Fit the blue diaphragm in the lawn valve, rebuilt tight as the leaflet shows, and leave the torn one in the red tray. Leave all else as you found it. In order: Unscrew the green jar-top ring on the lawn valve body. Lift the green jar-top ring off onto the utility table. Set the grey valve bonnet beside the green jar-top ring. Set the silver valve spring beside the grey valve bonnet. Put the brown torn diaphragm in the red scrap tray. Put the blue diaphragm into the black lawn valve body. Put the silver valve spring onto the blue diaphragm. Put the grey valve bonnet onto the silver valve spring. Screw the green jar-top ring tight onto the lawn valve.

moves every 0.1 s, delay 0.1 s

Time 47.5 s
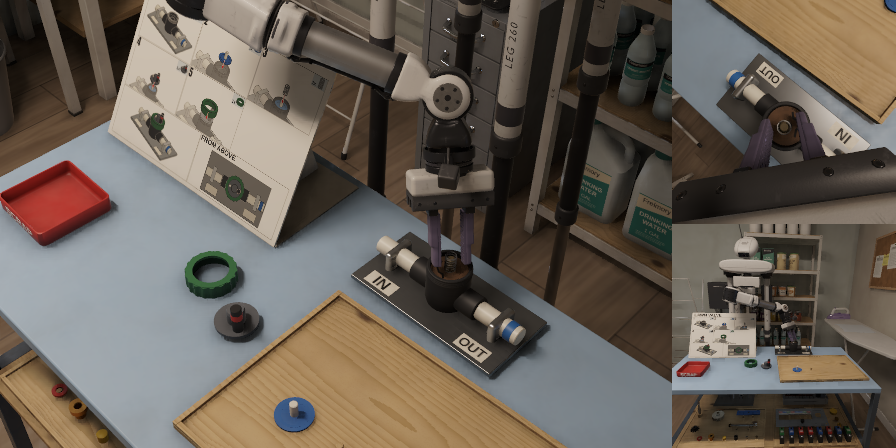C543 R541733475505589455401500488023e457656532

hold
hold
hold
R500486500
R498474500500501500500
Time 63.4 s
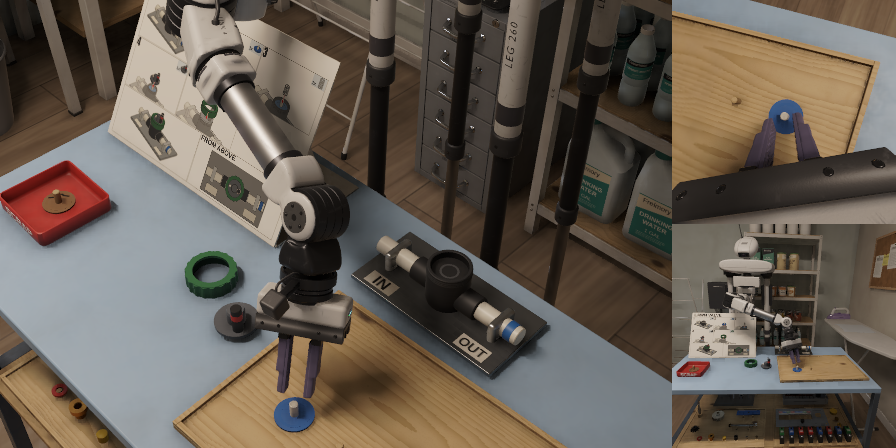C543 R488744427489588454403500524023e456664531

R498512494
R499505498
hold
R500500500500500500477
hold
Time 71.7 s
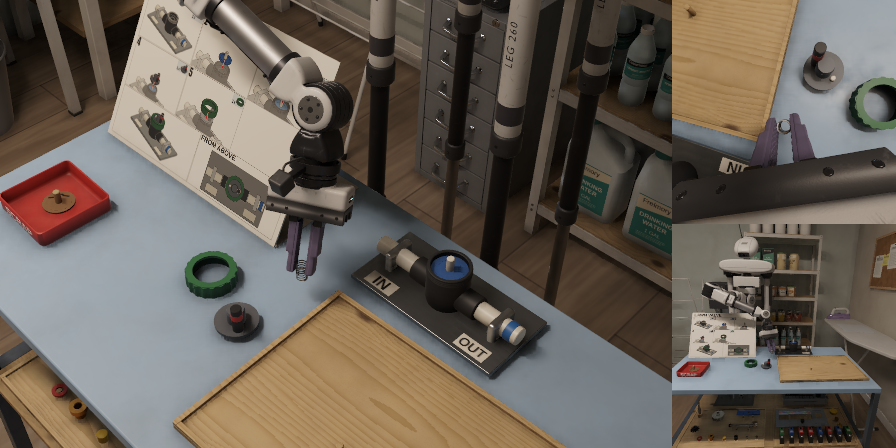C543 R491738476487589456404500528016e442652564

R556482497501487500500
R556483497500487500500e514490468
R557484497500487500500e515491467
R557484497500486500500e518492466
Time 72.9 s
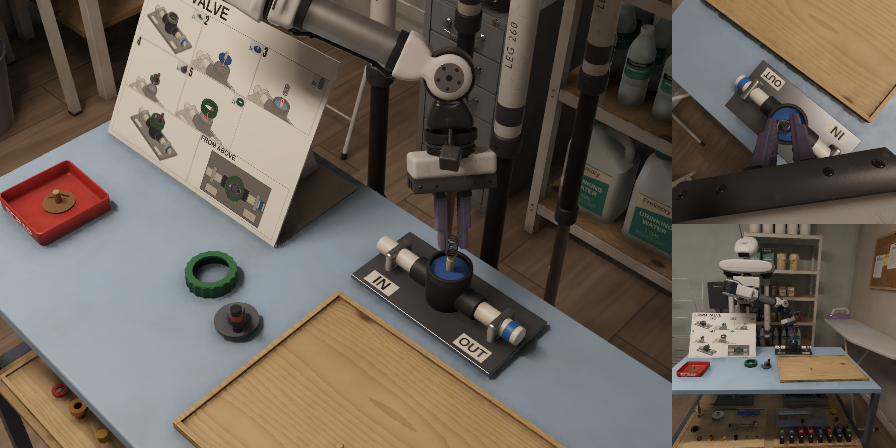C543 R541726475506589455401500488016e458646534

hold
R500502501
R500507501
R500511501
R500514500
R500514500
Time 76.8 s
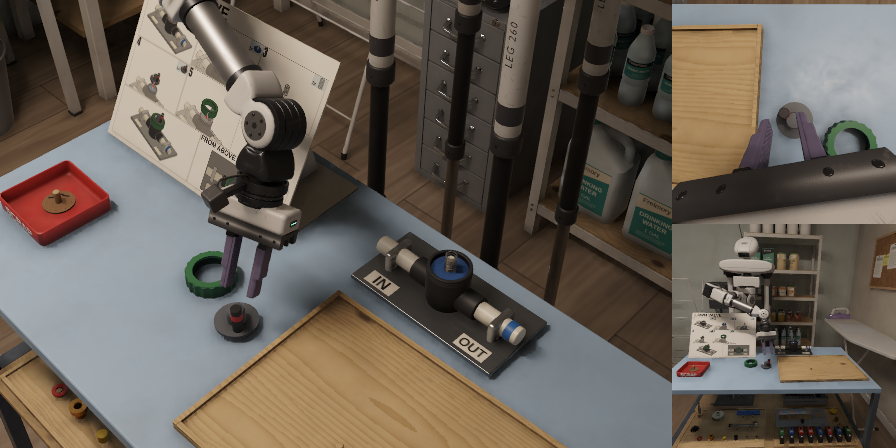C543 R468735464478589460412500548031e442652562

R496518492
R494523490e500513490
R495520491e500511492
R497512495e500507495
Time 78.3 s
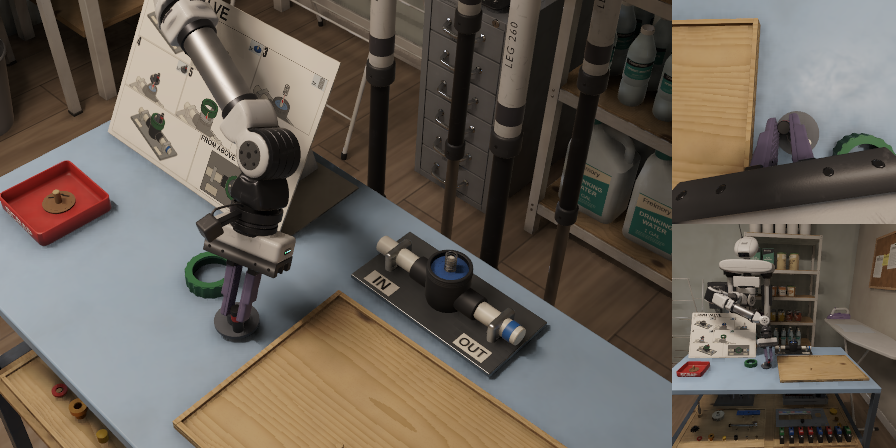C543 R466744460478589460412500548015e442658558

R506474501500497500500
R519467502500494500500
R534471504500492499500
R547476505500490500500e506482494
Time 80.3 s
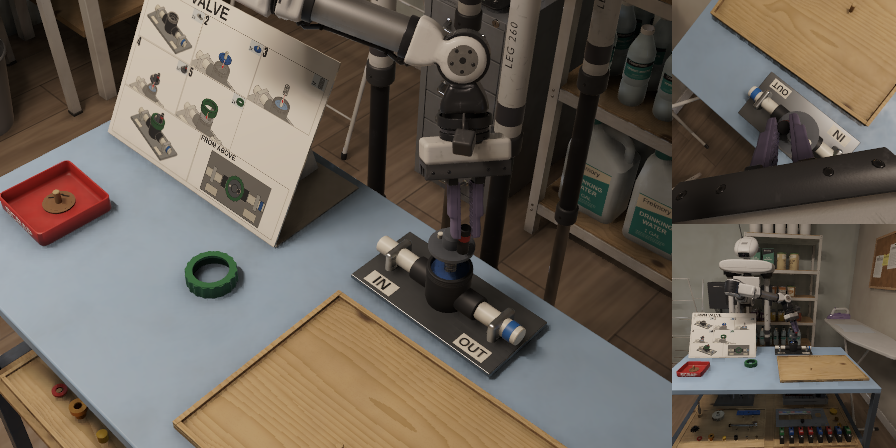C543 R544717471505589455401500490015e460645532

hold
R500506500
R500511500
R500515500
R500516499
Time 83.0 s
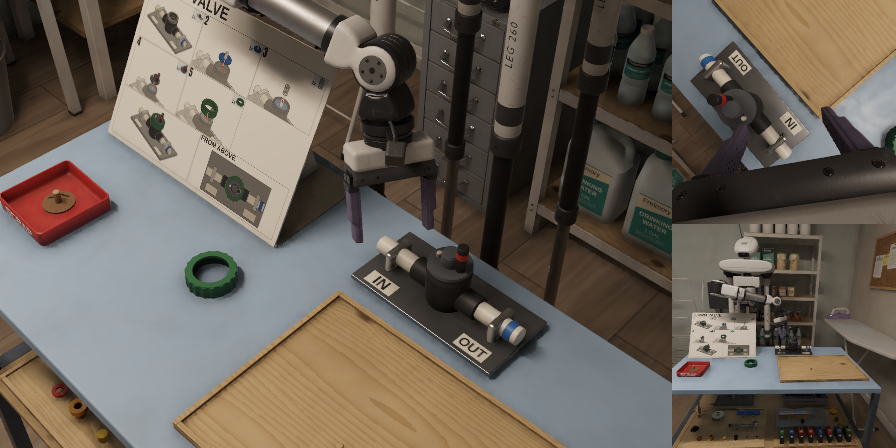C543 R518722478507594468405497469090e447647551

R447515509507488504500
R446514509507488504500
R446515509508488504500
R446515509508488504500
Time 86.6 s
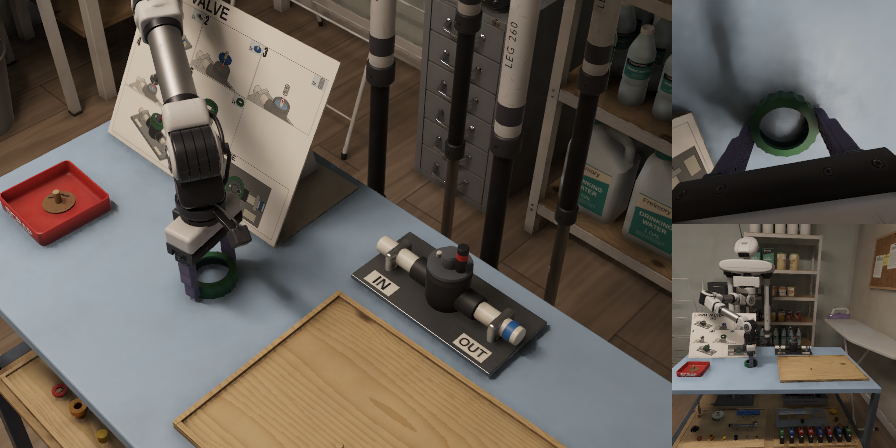C543 R455754487500600500444500417073e439663570

R508466499500493500500
R523458496500488500500
R539463494500484500500
R550469492500482500500
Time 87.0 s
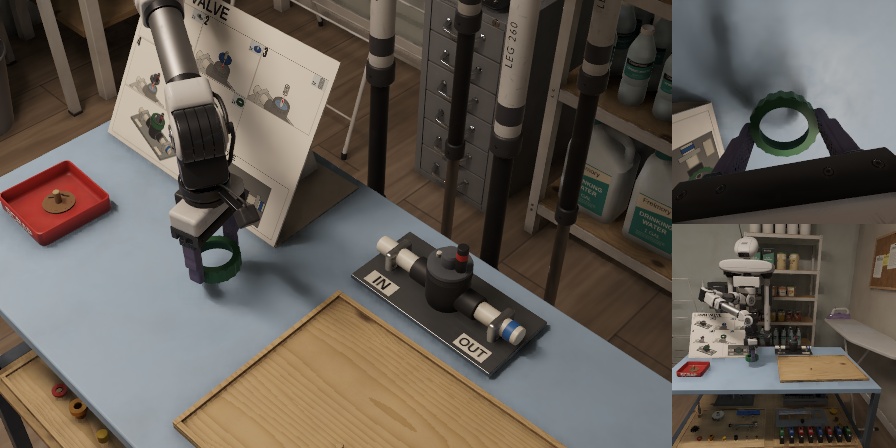C543 R459743487500600500451500413073e439658570

R554474492501482500500
R556479491501482500500
R557481491500482500500
R558483491500482499500
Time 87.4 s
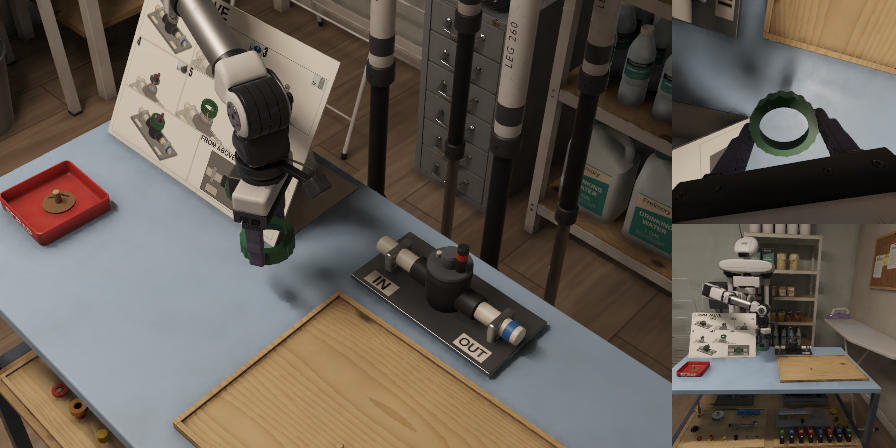C543 R480732484500600500474500403073e442651562

R558483491500482499500
R558483490500482500500
R557483491500482500500
R558483491500482500500
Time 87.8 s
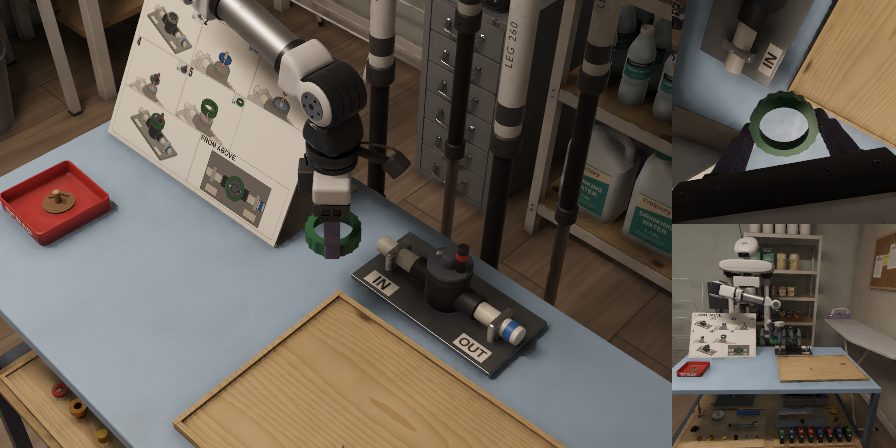C543 R503725481500600500499500400073e448648549

R558484491500483499500
R559486490500482500500
R557490491500483500500
R546499493500486500500
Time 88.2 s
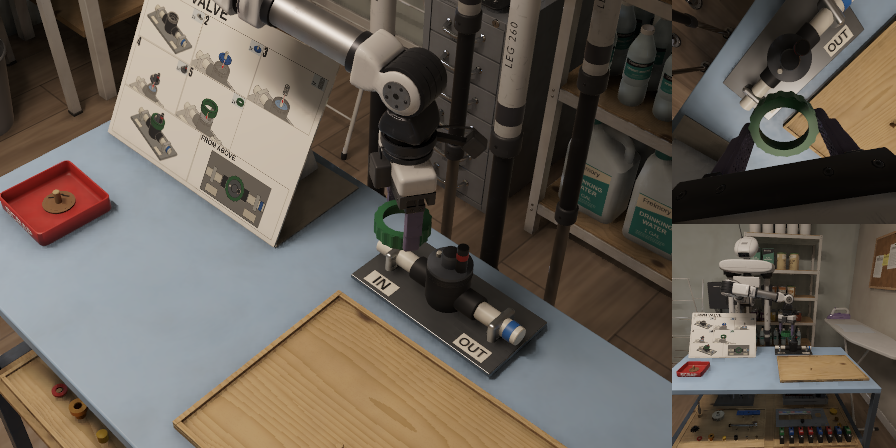C543 R526719478500600500524500403073e458646534

R531507495500490499500
R515508498500494499500
R505504499
hold
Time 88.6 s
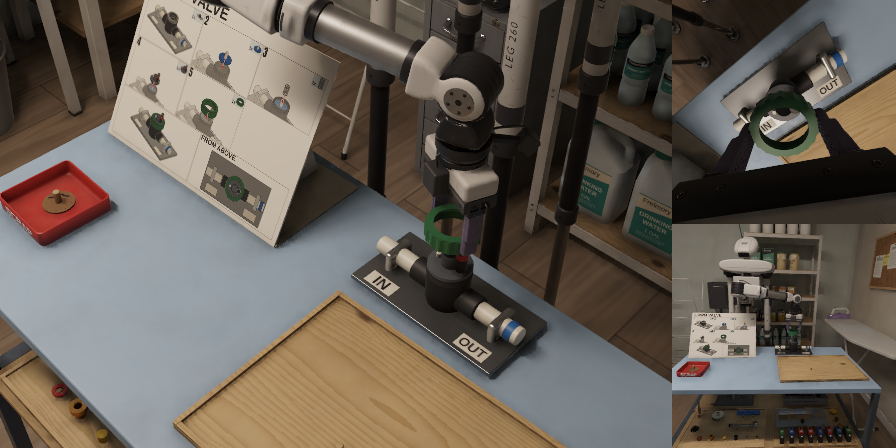C543 R540720476500600500539500408073e466647524

hold
hold
R500509500
R500518500
R500525500
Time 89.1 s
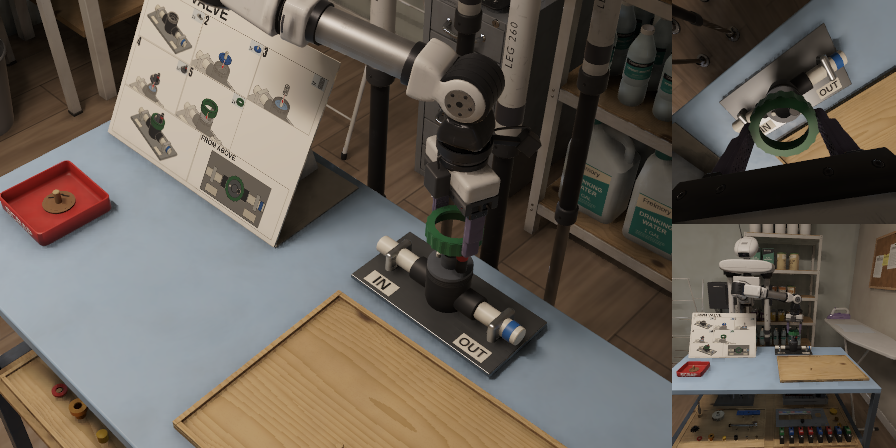C543 R540721476500600500539500408073e466648524

R500525500
R500523500
R500520500
R499517500
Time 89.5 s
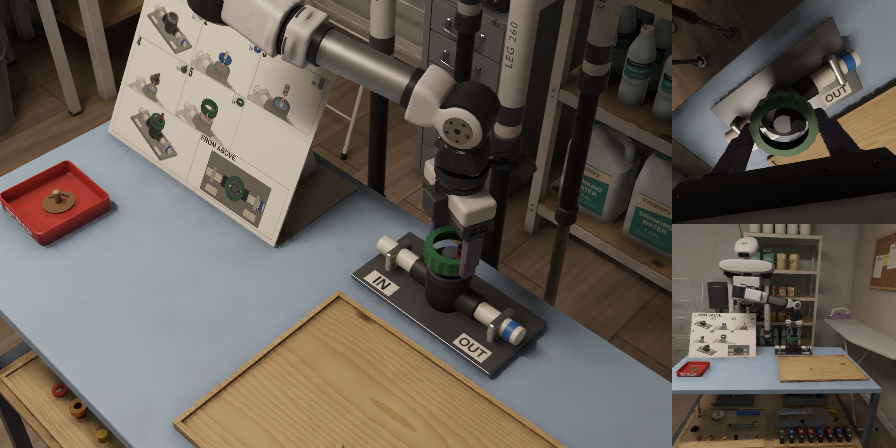C543 R540731476500600500539500408073e466653522

R500515500
R500508500
R500503500
hold
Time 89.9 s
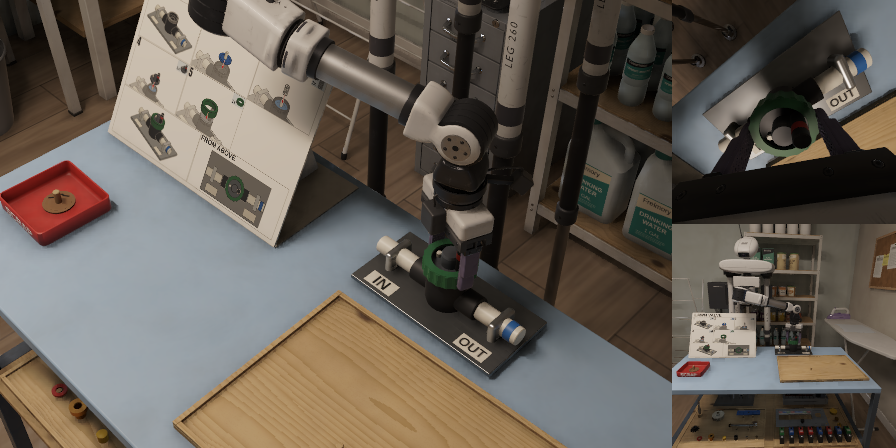C543 R540736476500600500539500408073e466656521

hold
R500502500500523500500
R500502500500545500500
R500502500499558500500
R500502500499559500500
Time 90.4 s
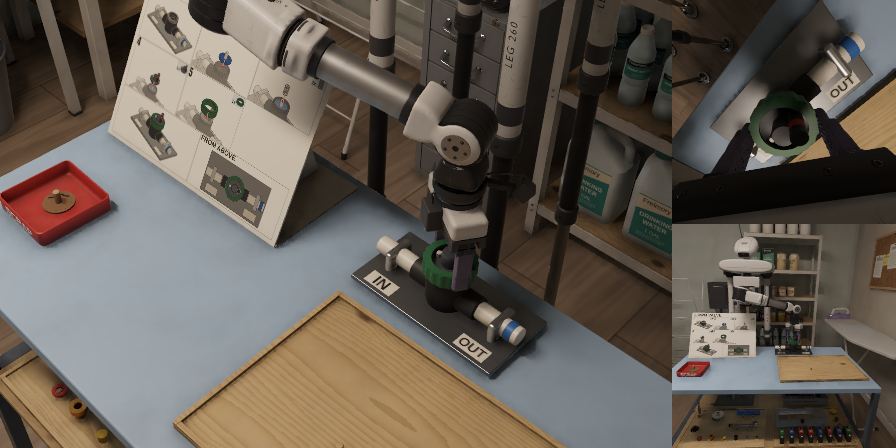C543 R540736476500600500512500401073e466655521

R500502499499559500500
R500502499499559500500
R500502499499559500500
R500502499499559500500
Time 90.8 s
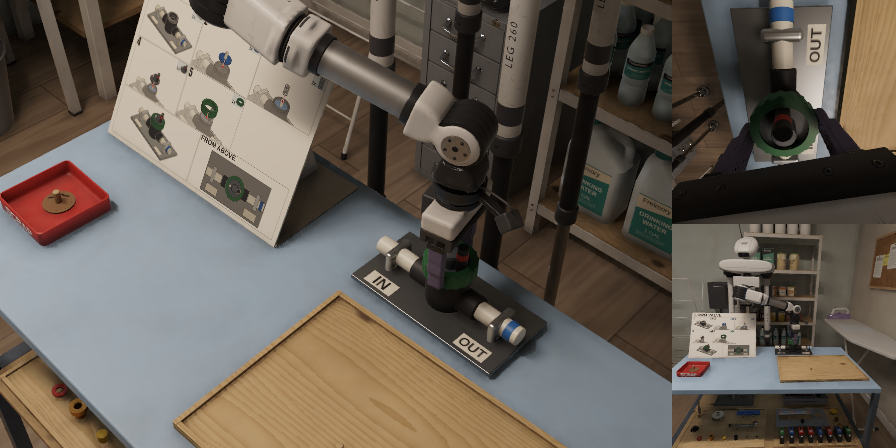C543 R540736476500600501436501423073e467653521

R500502499499559500500
R500502499499560500500
R500502499499560500500
R500502499499559500500
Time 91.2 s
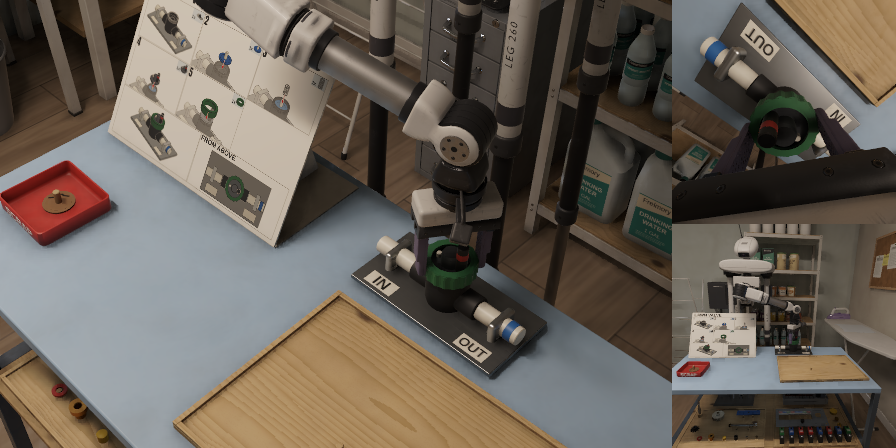C543 R540736476501600500400501494073e468650521

R500502499499559500500
R500502499500559500500
R500502499500559500500
R500502499499559500500
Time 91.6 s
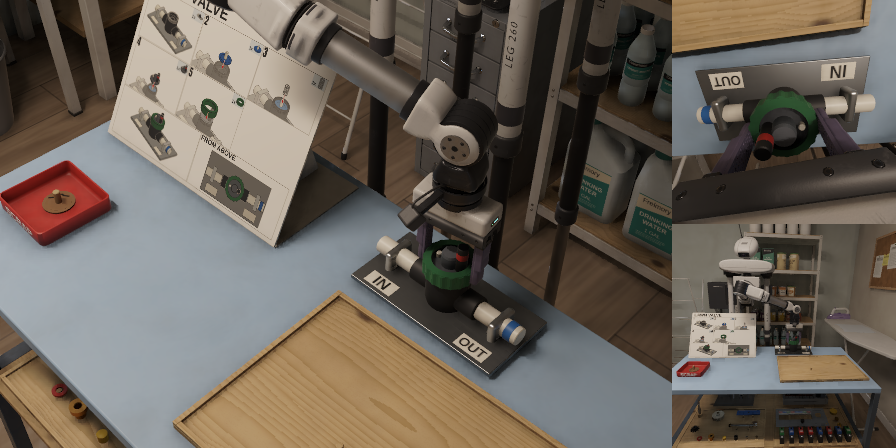C543 R540736476500600500427500568073e470646521

R500502499499560500500
R500502499499556500500
R500502499499537500500
hold
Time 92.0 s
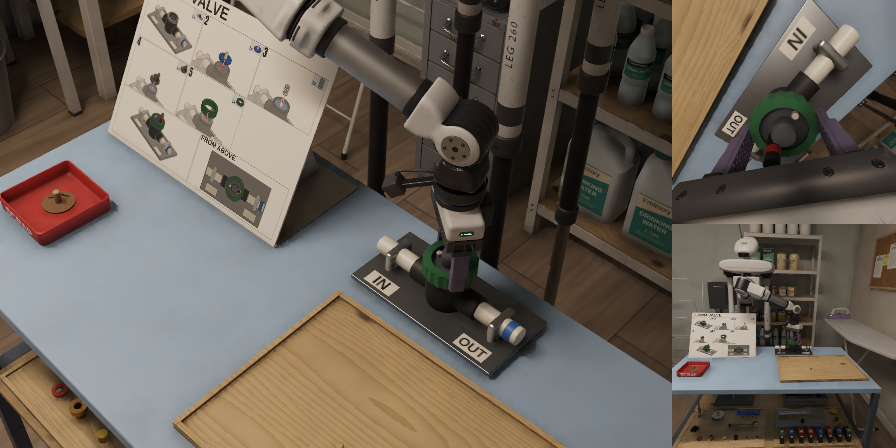C543 R540737476500600500498500600073e472642521

R500502499499503500500
hold
hold
R500502499499500500510
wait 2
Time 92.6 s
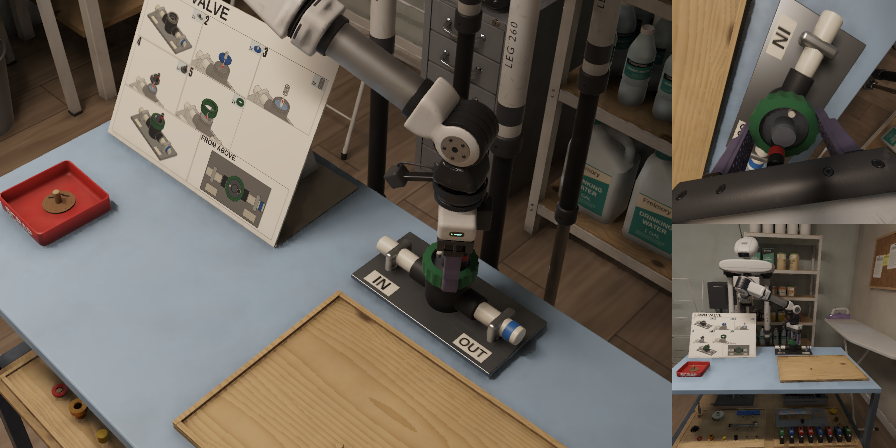C543 R540737476500600501511499599073e472641521

hold
hold
hold
R500500500500489500500
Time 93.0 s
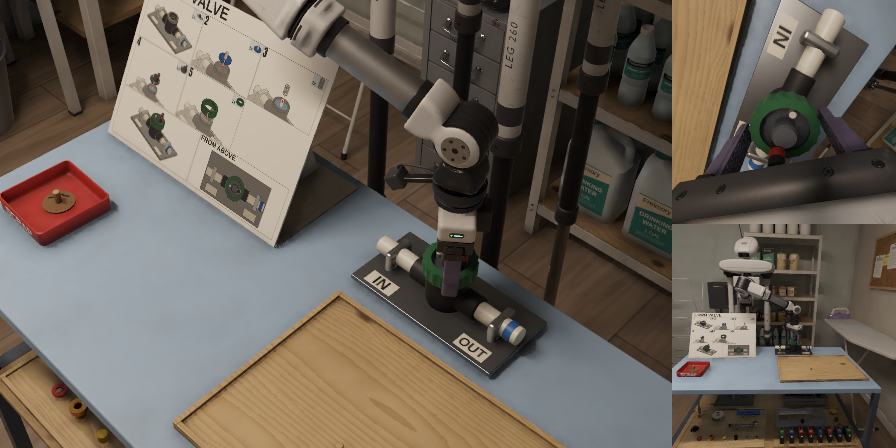C543 R540737476500600500511500599083e472641521

R500500500500467500500
R500500500501450500500
R500500500501444500500
R500500500500443500500
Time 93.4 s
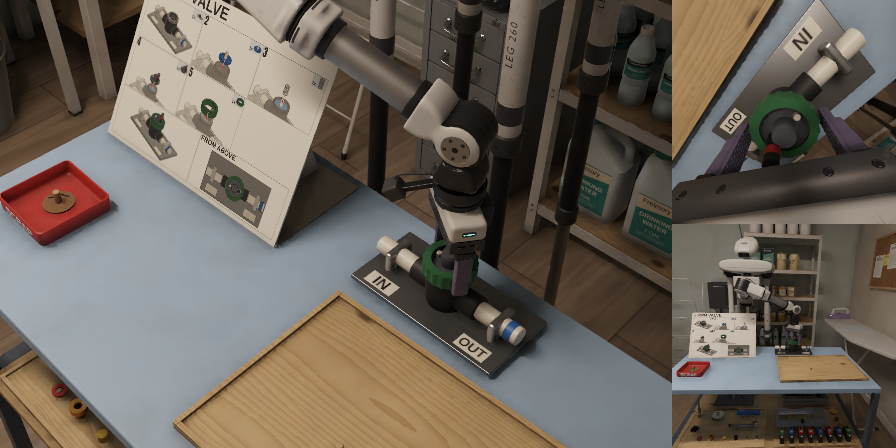C543 R540737476500600500473500596083e471643521

R500500500500443500500
R500500500500443501500
R500500500500442501500
R500499500500442500500
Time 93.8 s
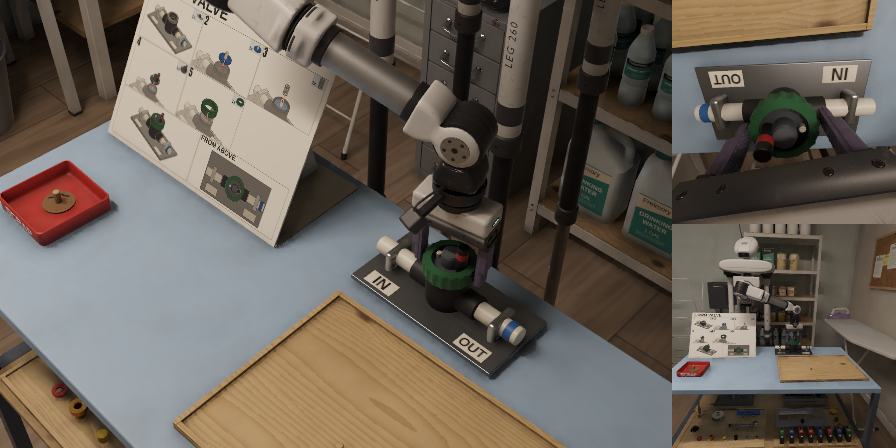C543 R540737476500600500413500549083e469647521

R500500500501443500500
R500500500501443500500
R500500500500443500500
R500500500500443500500
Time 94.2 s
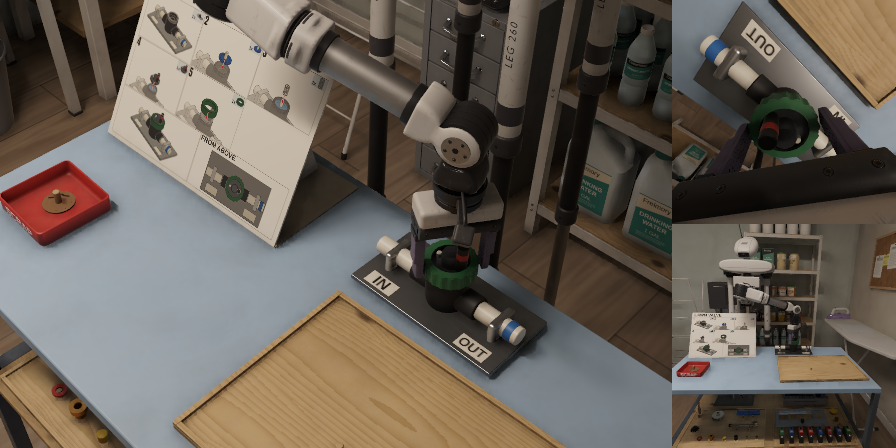C543 R540737476500600500404500471083e468651521

R500500500500443500500
R500500500500442501500
R499500500500442501500
R500500500501443500500
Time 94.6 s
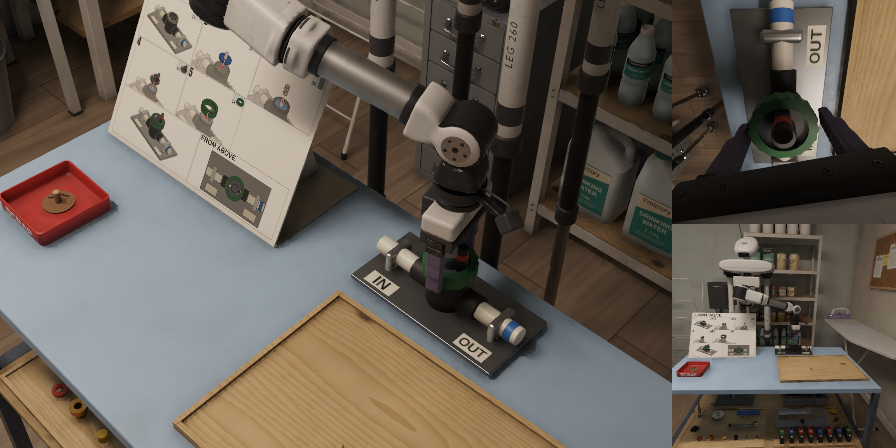C543 R540737476500600500454500411083e467653521

R500500500501443500500
R500500500501443500500
R500500500500443500500
R500499500500443500500
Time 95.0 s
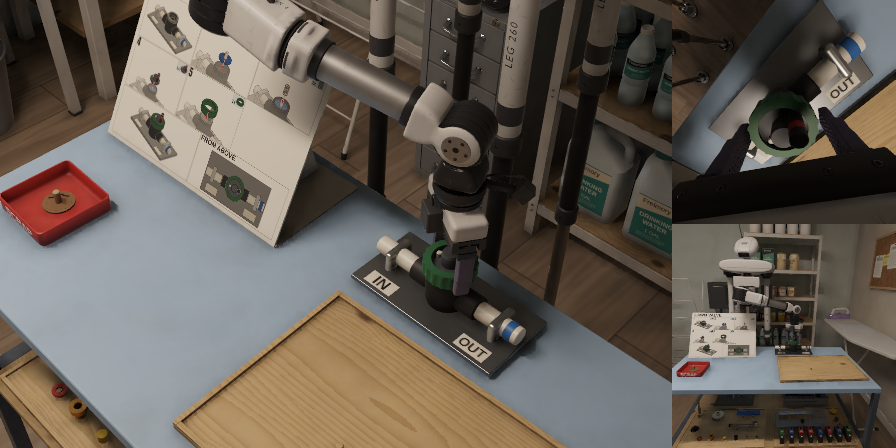C543 R540737476500600500531500405083e466656521

R500500500500442500500
R500500500500442501500
R500500500501443501500
R500499500501455500500
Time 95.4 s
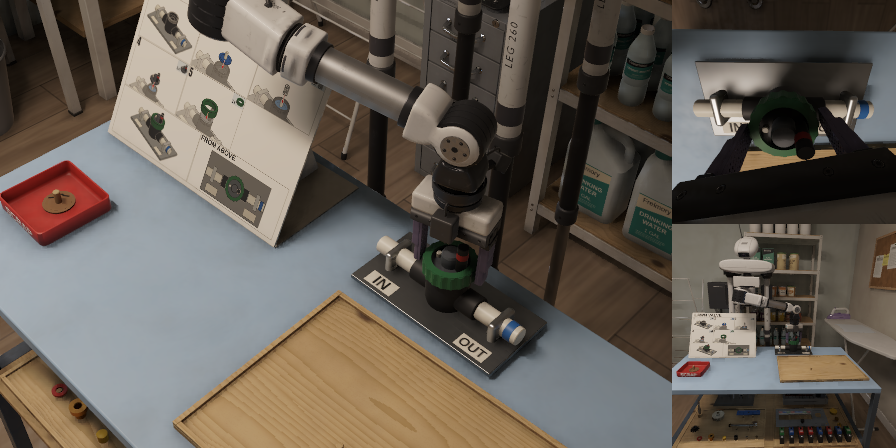C543 R540737476500600500590500456083e466658521

R500500500500476500500
R500500500
hold
R500500500500500500460
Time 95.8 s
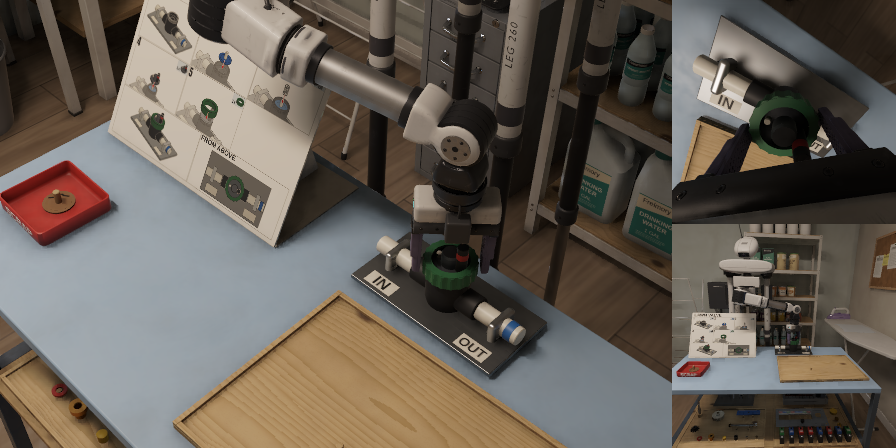C543 R540736476500600500600500496083e465658521

R500500500500500500460
R500500500500500500460
hold
R500500500500500500460
R500500500500500500490
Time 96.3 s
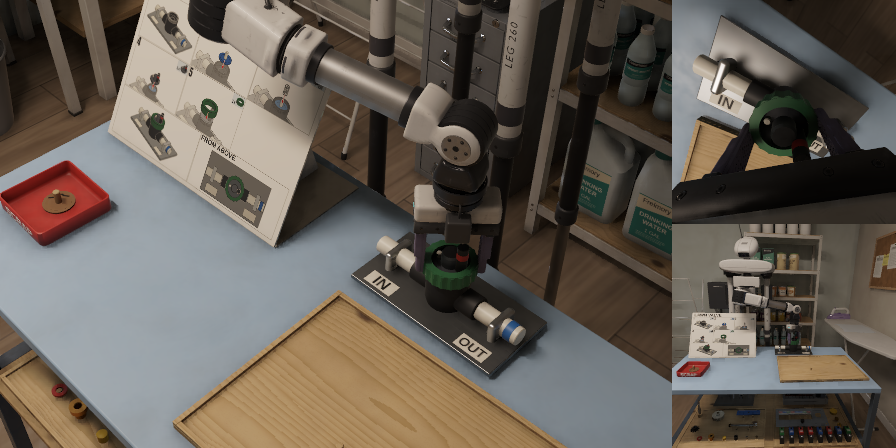C543 R540736476500600500600500496074e466658521

R500500500500512500490
R500500500500533500490
R500500500500550500500
R500500500500556500500
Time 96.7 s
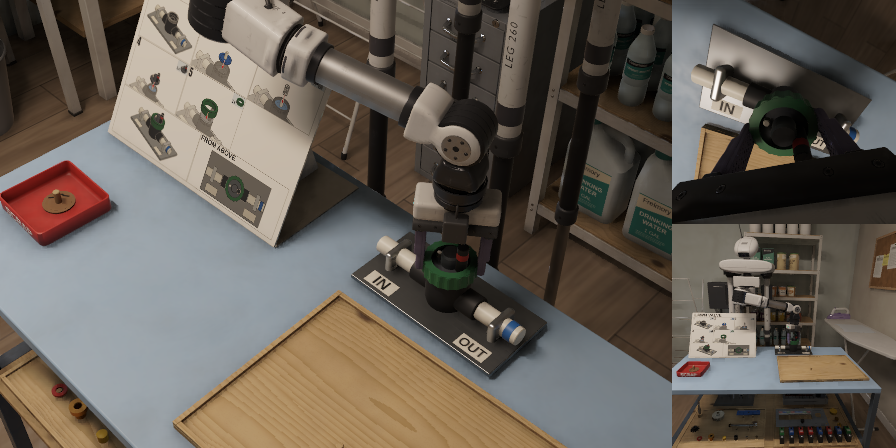C543 R540736476500600500597500477073e466658521

R500500500500557499500
R500500500499558499500
R500500500499558500500
R501500500499557500500
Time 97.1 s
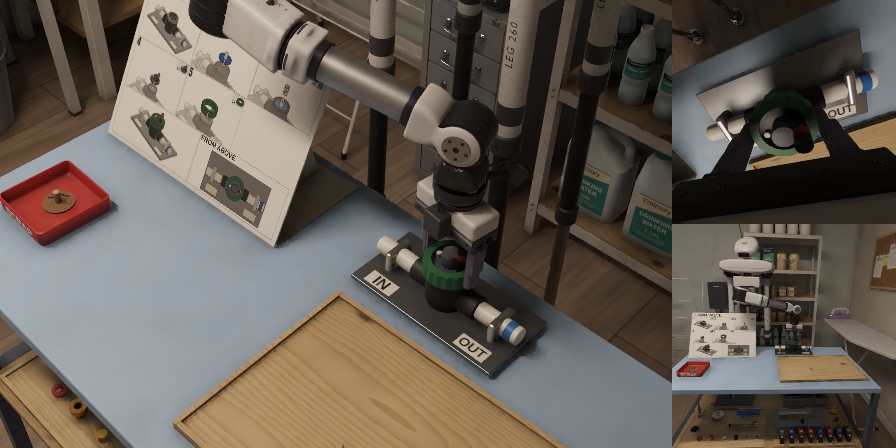C543 R540737476500600500552501415073e466656521

R501500500499557500500
R500500500499557500500
R500500499498558500500
R500500499498558500500
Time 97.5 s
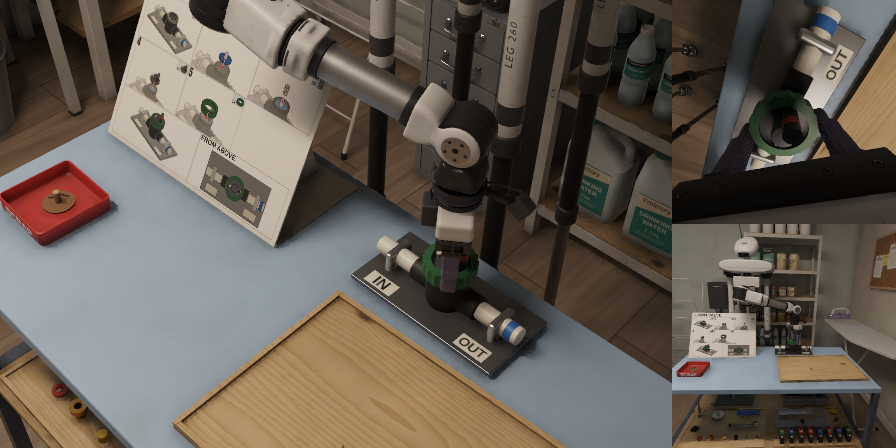C543 R540737476500600501475501403073e467654521

R501500499498557500500
R500500499498557501500
R500500499498557501500
R500500499499557501500
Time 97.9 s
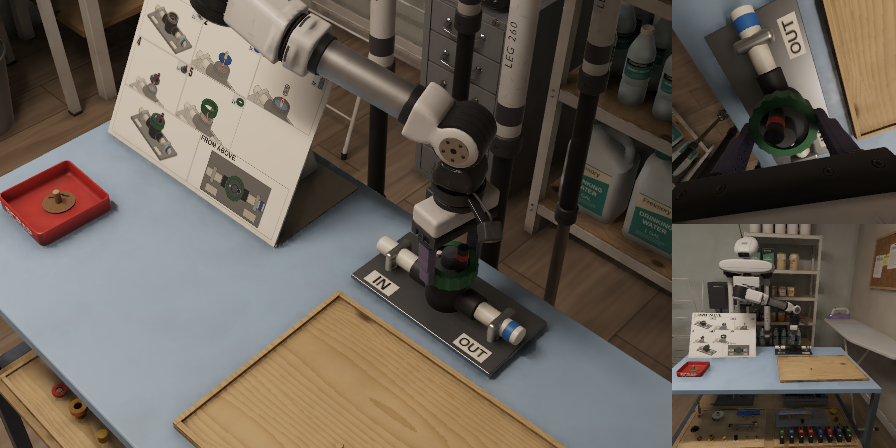C543 R540737476501600501413501450073e467652521

R500500499499557501500
R500500499499558501500
R500500499499558501500
R500500499499557501500
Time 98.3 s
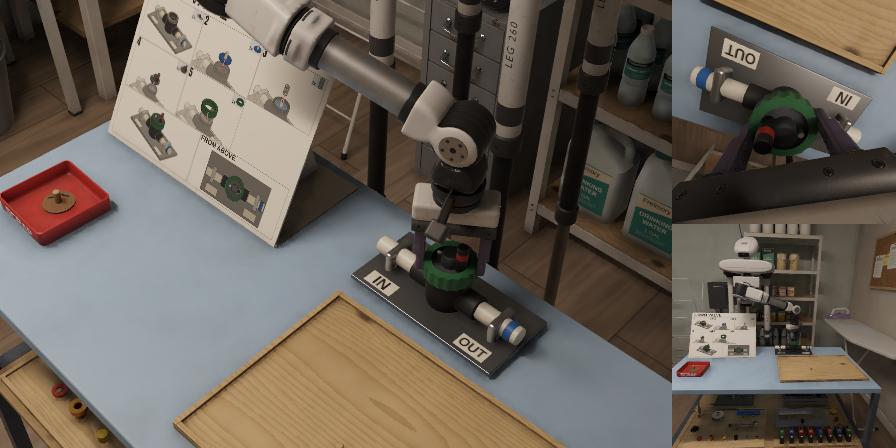C543 R540737476501600500404501527073e468649521

R500500499500557501500
R500500499500557501500
R500500499500558500500
R500500499500558500500
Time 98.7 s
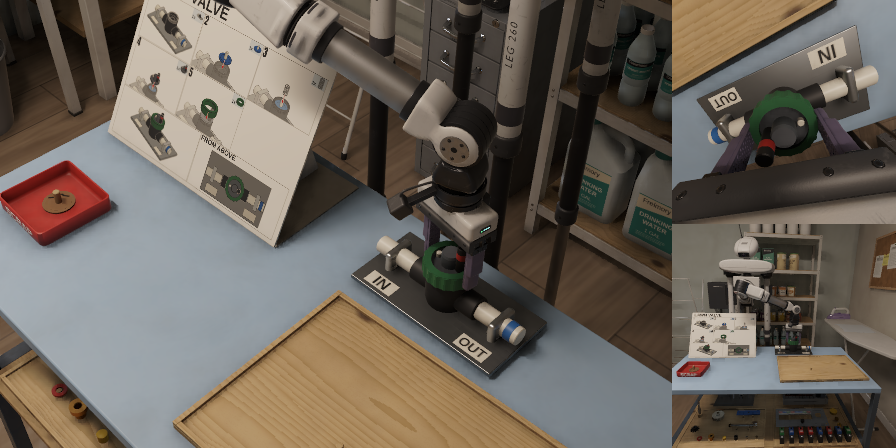C543 R540737476501600500452500588073e470645521

R500500499500545500500
R500500499500524500500
hold
hold
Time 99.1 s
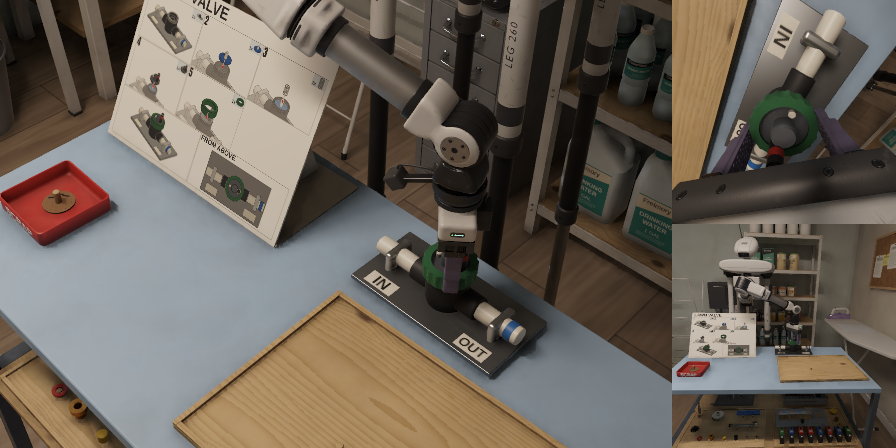C543 R540737476500600500511500599073e472641521

hold
R500500499500500500510
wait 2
R500500499500499500500
hold
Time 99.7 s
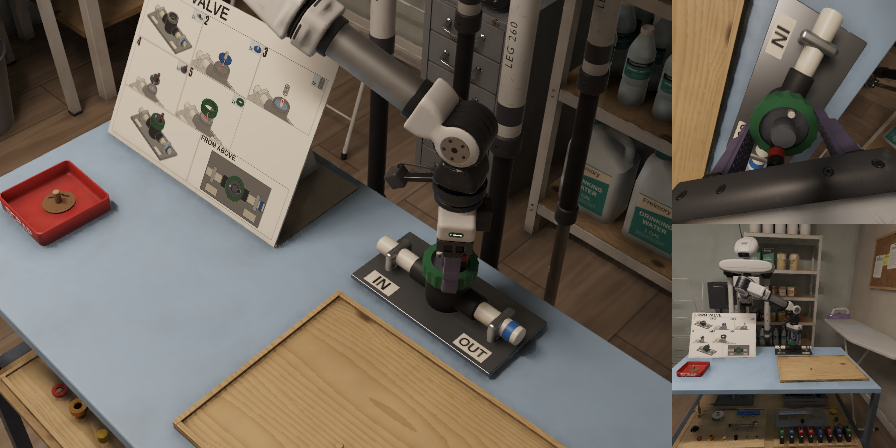C543 R540737476500600500512500599078e472641521

hold
R500500501500488500500
R500500501500467500500
R500500500500450501500
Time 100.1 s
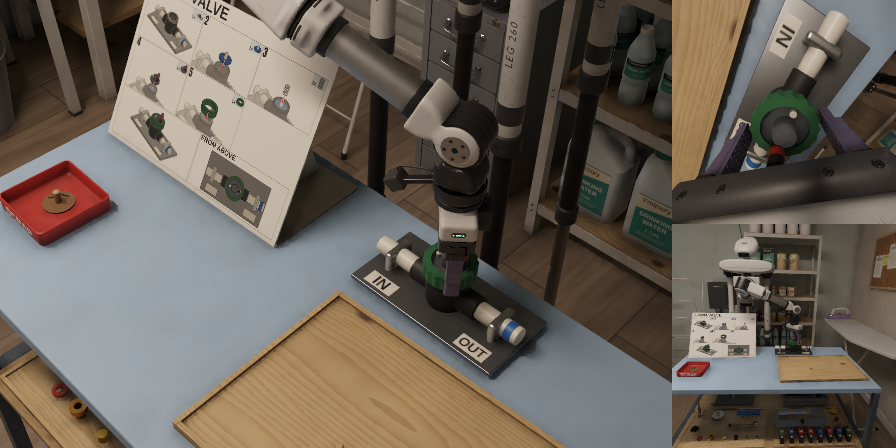C543 R540737476500600500501500600083e472642521

R499500500500443501500
R499500500501442501500
R500500500501443500500
R500500500500443500500
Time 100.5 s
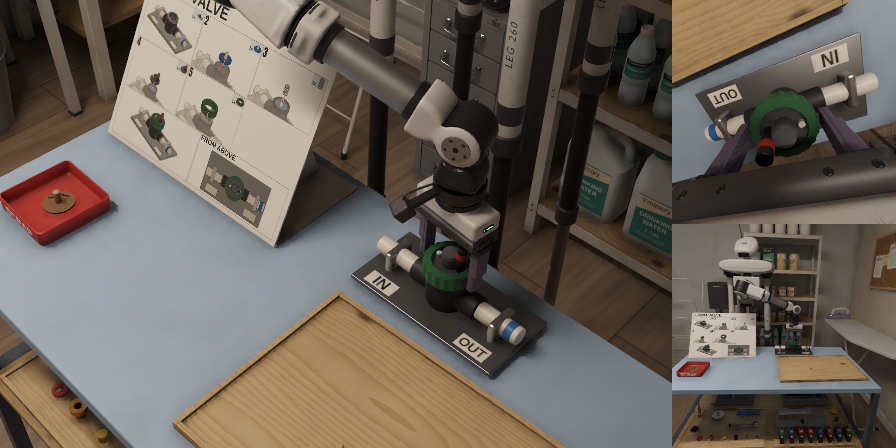C543 R540737476500600500430500572083e470645521

R500501500500443500500
R500500500500442500500
R500500500501443500500
R500500500501443500500
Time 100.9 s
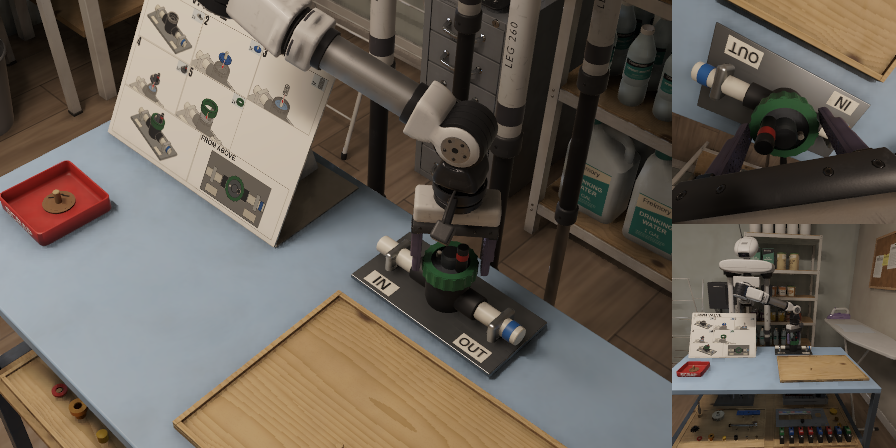C543 R540737476500600500400500500083e469649521

R500500500500443501500
R500500500500442500500
R500500500500442500500
R500501500500443500500
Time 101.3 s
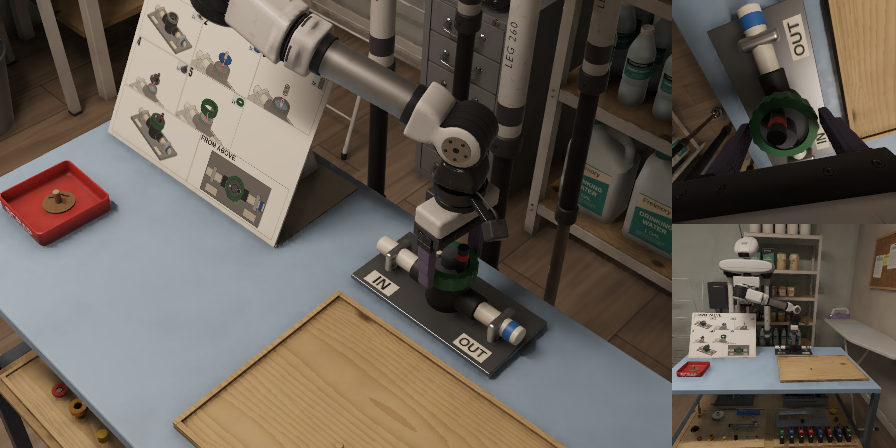C543 R540737476500600500430500429083e468652521

R500500500500443501500
R500500500501443501500
R500500500501443500500
R500500500501443500500
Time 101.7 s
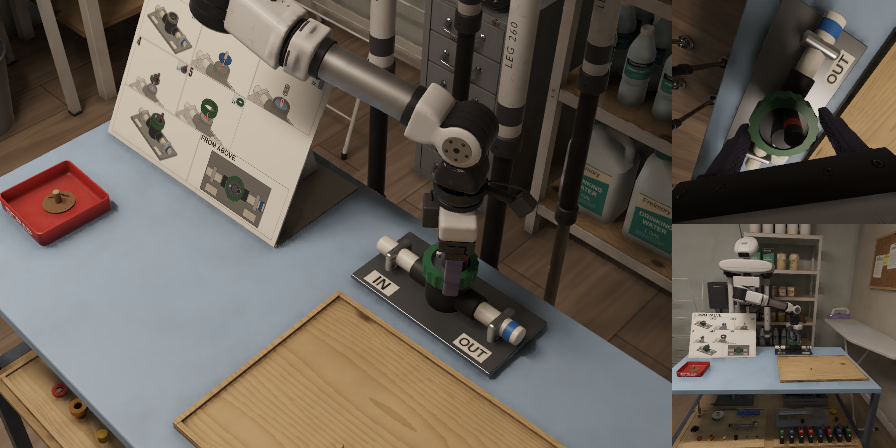C543 R540737476500600500502500400083e467654521

R500500500500443500500
R500500500500442500500
R500500500501442500500
R500500500501443500500
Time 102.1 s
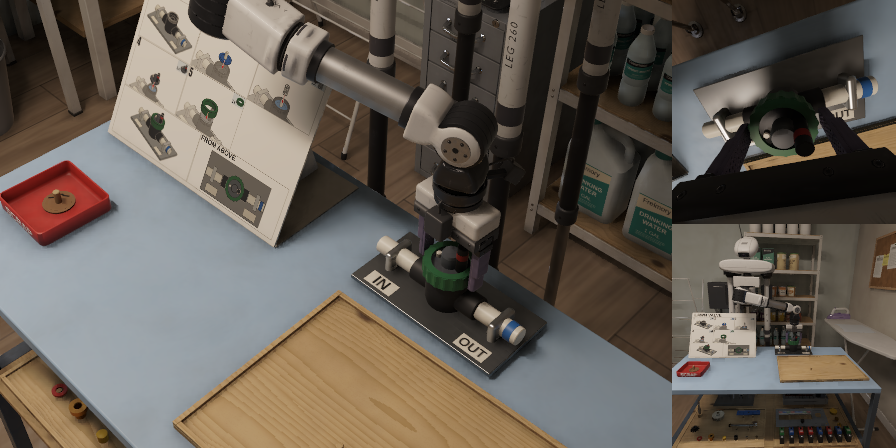C543 R540737476500600500573500432083e466657521

R500500500500443500500
R500500500500455500500
R500500500500476501500
hold
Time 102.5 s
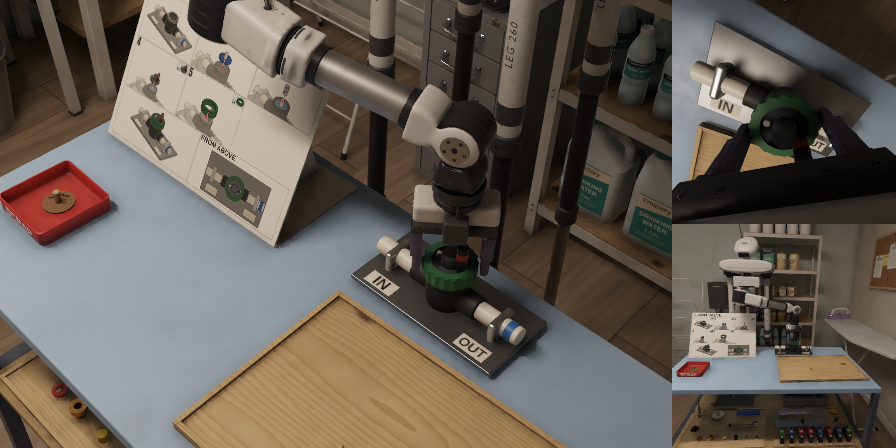C543 R540737476500600500600500493083e465659521

R500500500500499500500
R500500500500500500460
R500500500500500500460
R500500500500500500460
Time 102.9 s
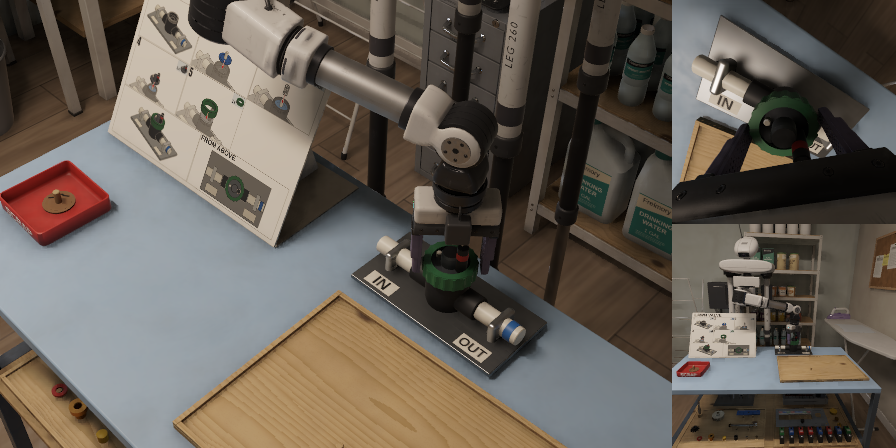C543 R540737476500600500600500496081e466659521

R500500500500500500460
R500500500500500500490
R500500500500500500490
R500500500500513500490
R500500500500534500500
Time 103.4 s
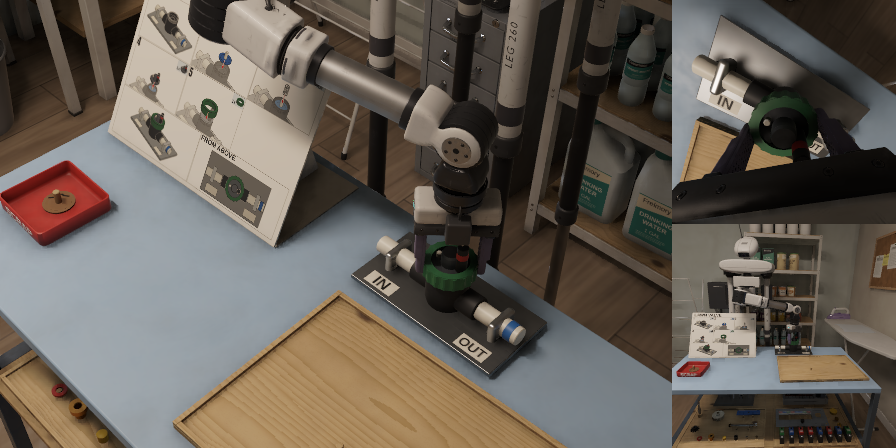C543 R540737476500600500600500495073e466658521

R500500500500551499500
R500500500499558499500
R500500500499559500500
R500500500499559500500
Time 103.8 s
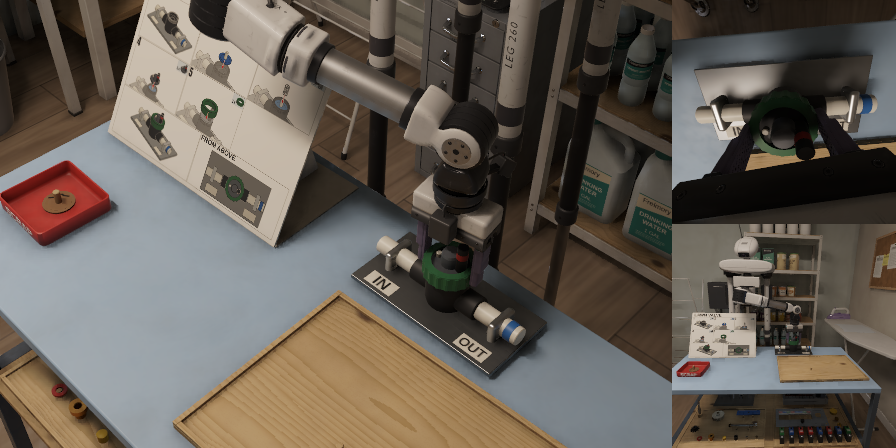C543 R540737476500600501573501432073e466657521

R500500500499559499500
R500500500499559500500
R500500500498559500500
R501500499498559500500
